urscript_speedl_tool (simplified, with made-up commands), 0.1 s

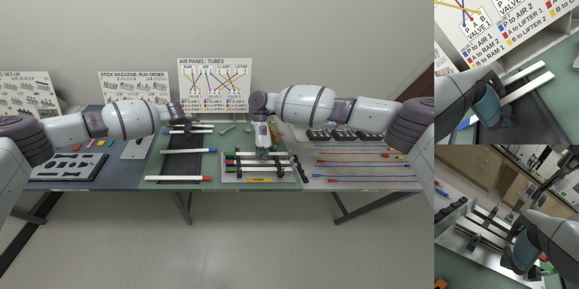R 204 558 439, -1 100 -1, -3 -1 -100, 5, tips 24 40 134, 27 74 135, 9 56 79. L -167 603 646, 1 100 0, 4 0 -100, 15, tips 24 -33 133, 26 -83 135, 9 -54 93. Base. Head 0 48. Camera 1436, 0 74 67, 100 0 0

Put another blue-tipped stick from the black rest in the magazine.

right: speedl(in_tool([0.000, 0.000, 0.000, 0.00, 0.00, 0.00]), a=5)
right: rq_move(255)
right: set_thumb([0.000, 0.000, 0.000])
right: set_index([0.000, 0.000, 0.000])
right: set_middle([0.000, 0.000, 0.000])
left: speedl(in_tool([0.000, 0.000, 0.000, 0.00, 0.00, 0.00]), a=5)
left: rq_move(237)
left: set_thumb([0.000, -0.020, 0.000])
left: set_index([0.000, 0.020, 0.000])
left: set_middle([0.000, 0.000, 0.000])
set_base([0.000, 0.000, 0.00])
set_head([0.00, 0.00])
